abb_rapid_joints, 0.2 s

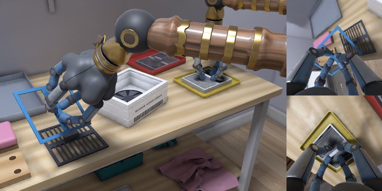R joints 16 -2 -21 89 -1 -87 111, 514 -197 40, 0 0 -100, -27 -96 0, 31, tips 0 -24 179, 28 0 179, 0 27 179, -29 0 179. L joints 26 -14 -5 106 1 -48 68, 598 417 160, 66 22 -72, 7 -97 -23, 6, tips 0 12 178, 27 0 178, 0 -14 178, -27 1 178. Torso joints 606. Base. Camera 59 787 544, 53 -69 -49, -79 -62 0
T_ROB_R: MoveAbsJ [15.9,-2.4,-20.8,89.4,-1.0,-87.1,110.8], vmax, fine, tool0;
T_ROB_R: g_MoveTo 31.0;
T_ROB_R: Set_thumb [0.0,-24.0,179.3];
T_ROB_R: Set_index [28.3,-0.4,179.2];
T_ROB_R: Set_middle [0.3,26.6,179.0];
T_ROB_R: Set_ring [-28.8,0.4,179.2];
T_ROB_L: MoveAbsJ [25.6,-13.8,-5.2,106.0,0.6,-48.2,67.7], vmax, fine, tool0;
T_ROB_L: g_MoveTo 5.5;
T_ROB_L: Set_thumb [0.0,11.6,178.0];
T_ROB_L: Set_index [26.5,0.2,177.5];
T_ROB_L: Set_middle [0.1,-13.5,177.9];
T_ROB_L: Set_ring [-26.7,0.5,177.9];
Set_torso [605.8];
Set_base [0.0,0.0,0.0];

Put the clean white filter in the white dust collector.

T_ROB_R: g_MoveTo 21.3;
T_ROB_R: Set_thumb [0.0,-18.0,179.3];
T_ROB_R: Set_index [28.3,0.6,179.2];
T_ROB_R: Set_middle [0.3,21.6,179.0];
T_ROB_R: Set_ring [-28.8,-0.6,179.2];
T_ROB_L: g_MoveTo 0.0;
T_ROB_L: Set_thumb [3.0,-5.5,167.0];
T_ROB_L: Set_index [-0.5,0.0,161.6];
T_ROB_L: Set_middle [1.3,15.3,157.0];
T_ROB_L: Set_ring [-1.6,-0.5,164.8];
Set_base [0.2,0.1,0.0];
